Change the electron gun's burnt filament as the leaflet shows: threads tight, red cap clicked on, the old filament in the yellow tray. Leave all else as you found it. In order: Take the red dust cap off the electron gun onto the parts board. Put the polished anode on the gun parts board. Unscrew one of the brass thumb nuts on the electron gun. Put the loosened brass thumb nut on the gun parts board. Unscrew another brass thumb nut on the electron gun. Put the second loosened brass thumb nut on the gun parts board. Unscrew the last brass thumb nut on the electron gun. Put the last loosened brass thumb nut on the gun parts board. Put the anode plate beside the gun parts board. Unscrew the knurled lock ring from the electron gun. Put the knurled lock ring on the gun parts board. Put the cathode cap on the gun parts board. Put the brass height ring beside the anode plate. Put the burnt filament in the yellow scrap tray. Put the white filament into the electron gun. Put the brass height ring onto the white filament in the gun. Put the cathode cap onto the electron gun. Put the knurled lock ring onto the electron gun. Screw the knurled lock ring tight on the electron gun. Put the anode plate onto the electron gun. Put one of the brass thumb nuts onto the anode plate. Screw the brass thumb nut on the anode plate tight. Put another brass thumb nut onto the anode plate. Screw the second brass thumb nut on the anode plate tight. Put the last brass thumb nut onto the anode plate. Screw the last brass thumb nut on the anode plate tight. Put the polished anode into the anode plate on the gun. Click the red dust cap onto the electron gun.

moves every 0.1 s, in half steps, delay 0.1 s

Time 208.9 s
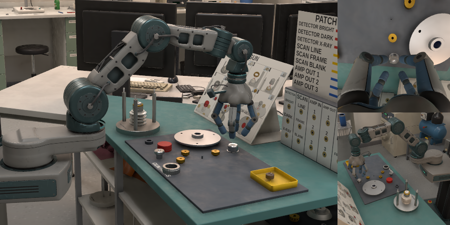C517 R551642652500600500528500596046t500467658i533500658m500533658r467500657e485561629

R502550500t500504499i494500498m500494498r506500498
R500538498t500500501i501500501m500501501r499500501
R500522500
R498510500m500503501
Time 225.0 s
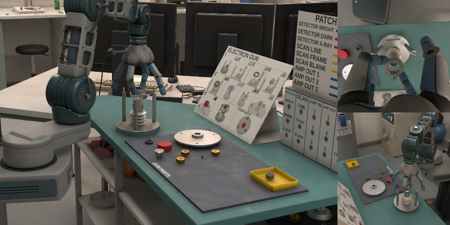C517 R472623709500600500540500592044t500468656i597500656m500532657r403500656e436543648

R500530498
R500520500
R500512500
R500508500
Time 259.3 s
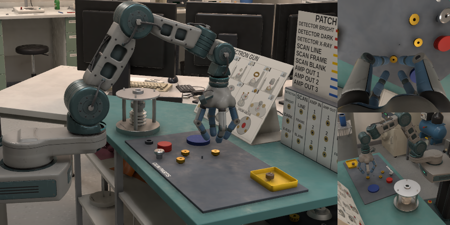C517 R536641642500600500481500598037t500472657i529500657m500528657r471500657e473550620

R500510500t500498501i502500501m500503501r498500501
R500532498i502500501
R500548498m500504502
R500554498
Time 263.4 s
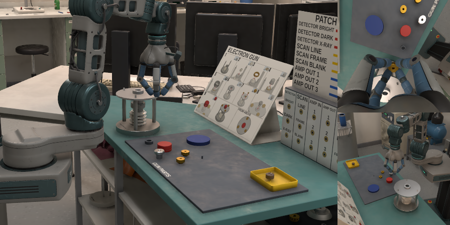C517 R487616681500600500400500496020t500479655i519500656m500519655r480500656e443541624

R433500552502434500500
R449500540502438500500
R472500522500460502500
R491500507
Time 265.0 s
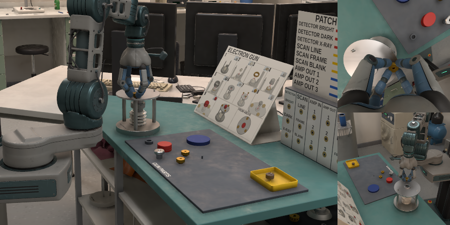C517 R471621693500600499417499445020t500480655i519500656m500519656r480500656e441541629

R502498500502548498500
R502498500500578500500
R502500500500600500500
R502500500500612500500m500487493r514500493
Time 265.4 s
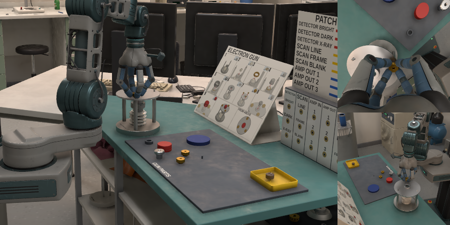C517 R471621693500600500404500474020t500480655i519500656m500519656r480500656e440541629

R502500500500616500500
R502500500500616500500
R502500500500616500500e479498515
R502500500500614500500
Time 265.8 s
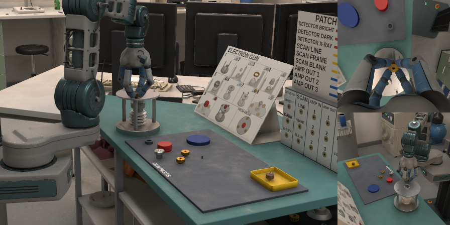C517 R470621693500600500415500553020t500480655i519500656m500519656r481500656e437541631

R502500500500614500500
R502500498500614500500
R502500498500616500500
R500500500500616502500
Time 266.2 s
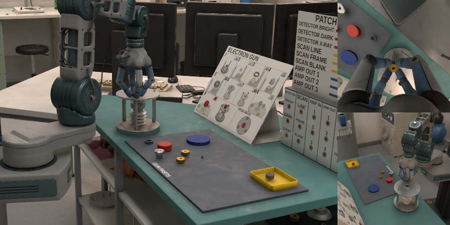C517 R471621693500600500482500598020t500480655i519500656m500519656r481500656e433541633

R500498500500614502500
R500500498500614500500
R500500500500614500500
R500498500500614500500
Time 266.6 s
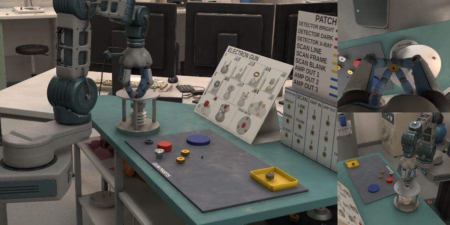C517 R471621693500600500561500579020t500480655i519500656m500519656r481500656e430541636

R500500500500612500500
R500500500500612500500
R500498500500614500500
R500500500500614500500
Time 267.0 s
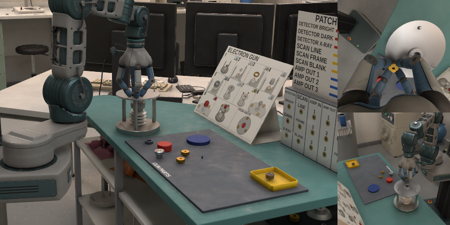C517 R471621693500600500600500508020t500480655i519500656m500519656r480500656e426541638

R500500500500614500500
R500498500500614500500
R500500500500614500500
R500500502500614498500
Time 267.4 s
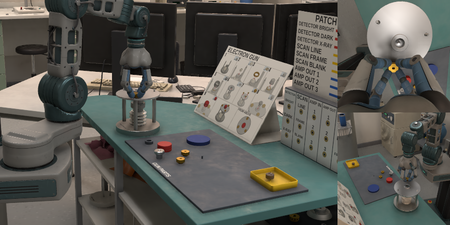C517 R471621693499600500573501432020t500480655i519500656m500519656r480500656e423541641

R500498502500606500500
R500498502500568500500
hold
hold
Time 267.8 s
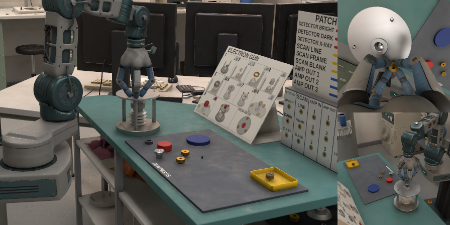C517 R471621693500600500511500401020t500480655i519500656m500519656r480500656e420541643

hold
R500500502t500503499i493500497m500493497r507500497
R500500502500496500500t500499500i501500500m500499500r501500500
R500500502500478500500t500498500i502500500m500502500r498500500
R500500502500454500500t500496500i504500500m500504500r496500500e500502502
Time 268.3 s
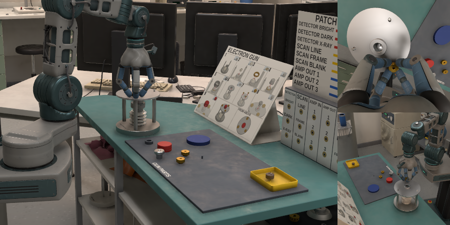C517 R471621693500600500512500401022t500479656i521500656m500520657r480500656e420541643

R502500500500422500500
R500500500500398500500t500498500
R502500498500388500500
R500500498500386500500t500499500i502500500m500503500r498500500
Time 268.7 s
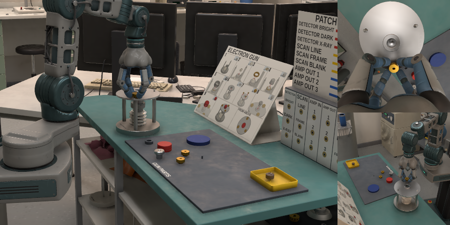C517 R471621693500600500566500425029t500476656i524500656m500523656r476500656e421541643

R500500500500386500500t500498501i503500501m500504501r497500501
R500500500500386500500t500497502i504500501r496500501
R500500500500386500500m500503501
R500498500500386500500t500498501
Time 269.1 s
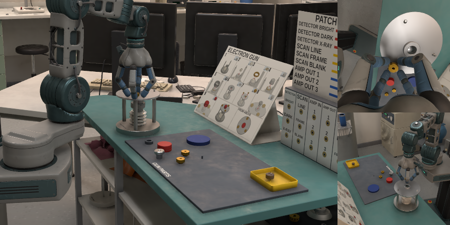C517 R471621693500600500600500499035t500473657i527500657m500527657r473500657e425541640

R500498500500386500500
R500500498500386500500
R500500498500386500500
R500500500500386500500
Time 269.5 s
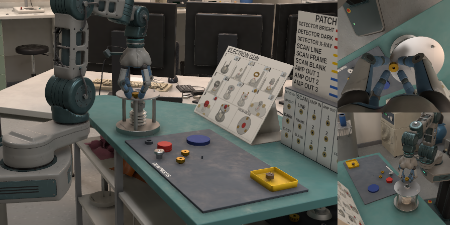C517 R471621693500600500568499573037t500472658i528500657m500528657r472500657e428541636

R500500500498386500500
R500500500498386500500
R500498500500388502500
R500500500500388502500
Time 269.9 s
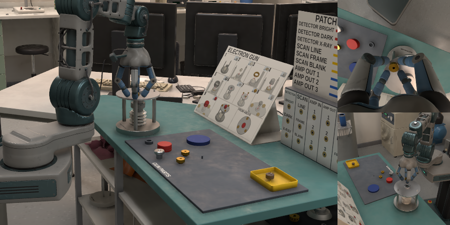C517 R471621693500600500492500600037t500472658i528500657m500528657r472500657e432541634

R500500500500386500500
R500500500500386500500
R500498500500386500500
R500500498500386500500
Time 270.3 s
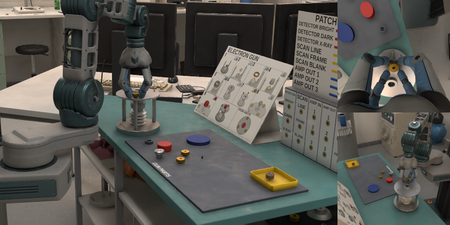C517 R471621693500600500421500561037t500472658i528500657m500528657r472500657e436541632

R500500500500386500500
R500498500502386500500
R500498500502386500500
R500500498500394500500
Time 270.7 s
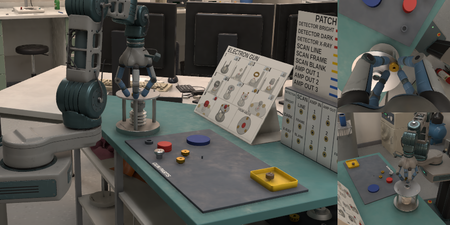C517 R471621693500600500402500482037t500472658i528500657m500528657r472500657e440541630

R500500500500432500500
hold
hold
hold
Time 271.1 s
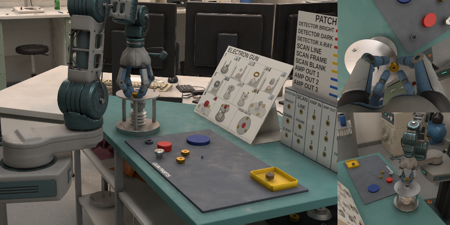C517 R471621693500600500417500444037t500472658i528500657m500528657r472500657e441541629

Rt500512500i489500501m500488500r511500501
R500500500500502500500
R500500500500506500500t500508500i492500500m500492500r508500500
R500500500500512500500t500503498i495500497m500494497r505500497
R500502500500524500500t500507495i488500493m500487492r511500493
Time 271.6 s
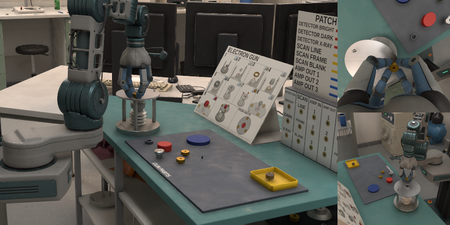C517 R471621693500600500416500446023t500480659i521500659m500522659r479500659e441541629

R500500500500540500500t500512493i482500490m500481489r517500490
R500498500500568500500t500511494i483500491e485498508
R500498500500596500500m500483491
R500498500500612500500r515500492
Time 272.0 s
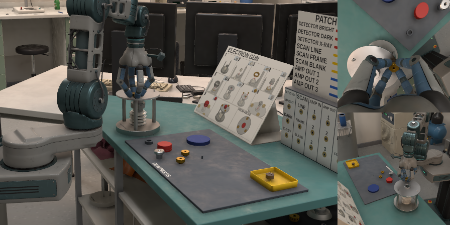C517 R471621693500600500403500474020t500481657i520500657m500520657r480500657e440541629

R500498500500614500500
R500498500500614500500
R500498500500614500500
R500498500500614500500
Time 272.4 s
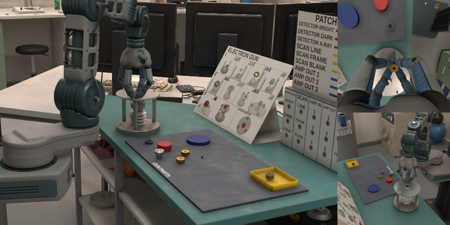C517 R471621693500600500415500553020t500481657i520500657m500520657r480500657e437541631

R500498500500614500500
R500498500500614500500
R500498500500614500500
R500498502500614500500
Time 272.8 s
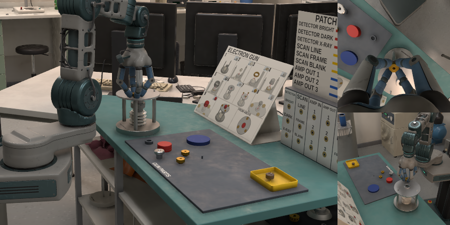C517 R471621693500600500482500598020t500481657i520500657m500520657r480500657e433541633

R500498502500614500500
R500498500500614500500
R500498500500614500500e479500519
R502498500500614500500
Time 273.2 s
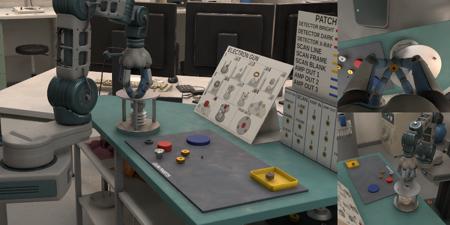C517 R471621693500600500561500579020t500481657i520500657m500520657r480500657e430541635

R502498500500614500500
R502498500500614500500
R502498500500614500500
R502498500500614500500
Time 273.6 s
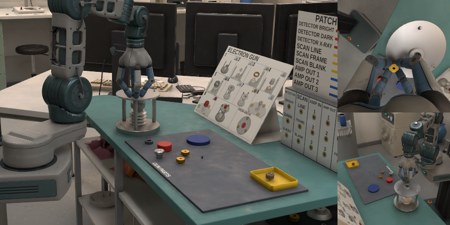C517 R471622693500600500600500508020t500481657i520500657m500520657r480500657e426541639

R502498500500614500500
R500498500500614500500
R500498500500614498500
R500498500500614498500
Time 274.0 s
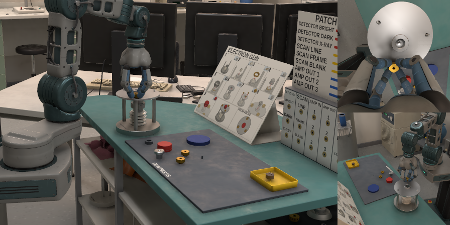C517 R471622693499600500573500432020t500481657i520500657m500520657r480500657e423541642

R500498500500608500500
R502498500500568500500
R502498500500526500500
hold
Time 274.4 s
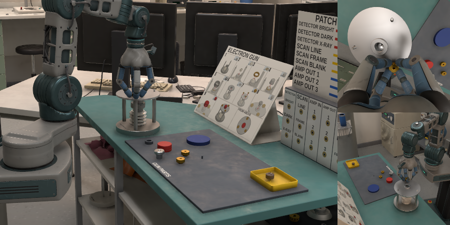C517 R471622693500600500511500401020t500481656i520500657m500520657r480500657e420541644

hold
Rt500507497i488500494m500487494r512500495
R500498500500494500500t500502499i496500498m500495498r504500498
R500498500500476500500t500499500i501500500m500501500r499500500
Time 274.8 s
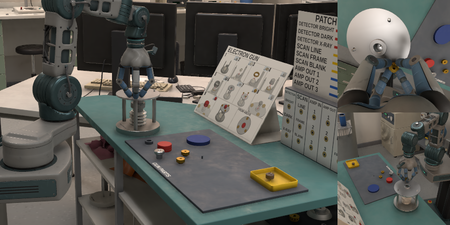C517 R471622693500600500509500400021t500481657i520500657m500520657r480500657e420541644

R500498500500454500500t500497500i503500500m500503500r497500500
R500498500500424500500t500495500i505500500m500505500r495500500
R500500498500400500500t500493500i507500500m500506500r493500500
R500500498500388500500i505500500r495500500
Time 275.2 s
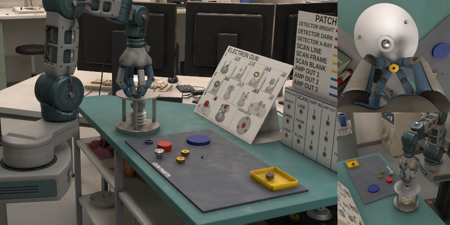C517 R471621693500600500549500413028t500477657i523500657m500524657r476500657e421541643

R500500500500386500500
R500500500500386500500
R500500500500386500500
R500500498500386502500t500500501
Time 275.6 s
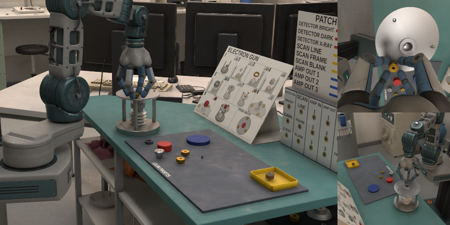C517 R471621693501600500597499477037t500472657i527500657m500528657r472500657e424541640

R500500498500386502500e513500492
R500500500500386500500
R500500502500386500500
R500500500500386500500
